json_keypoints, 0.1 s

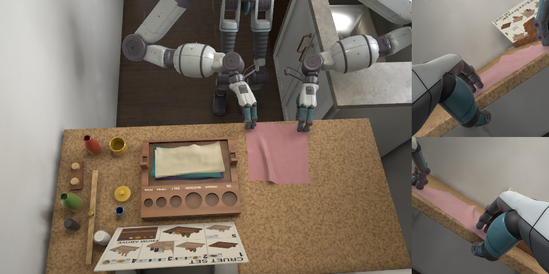R 613 -67 4, 59 12 -80, 79 13 60, 34, tips 21 31 153, 30 85 154, 5 86 154. L 618 153 -5, 60 -8 -79, -79 11 -61, 55, tips 21 -20 153, 30 -96 154, 6 -96 154. Base. Camera 1215 -303 1214, -40 4 -91, 3 100 3
{"right": {"points": [541.7, -81.4, 99.8, 591.6, -70.9, -12.1, 634.1, -64.0, 20.5], "thumb": [21.3, 30.7, 153.4], "index": [29.6, 84.8, 154.4], "middle": [5.5, 85.6, 154.3]}, "left": {"points": [545.6, 162.1, 90.2, 588.3, 156.8, -28.0, 647.6, 148.7, 17.8], "thumb": [21.4, -20.4, 153.3], "index": [29.9, -96.0, 154.4], "middle": [5.7, -96.3, 154.4]}, "base": [0.0, 0.0, 0.000]}

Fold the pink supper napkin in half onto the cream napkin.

{"right": {"points": [540.8, -81.1, 96.8, 590.7, -70.6, -15.0, 633.0, -63.8, 17.4], "thumb": [21.5, 30.5, 153.4]}, "left": {"points": [545.7, 162.1, 88.2, 588.3, 156.8, -30.1, 647.6, 148.6, 15.8], "thumb": [21.5, -20.2, 153.3], "index": [29.8, -95.4, 154.5], "middle": [5.7, -95.9, 154.0]}, "base": [0.1, 0.0, 0.000]}
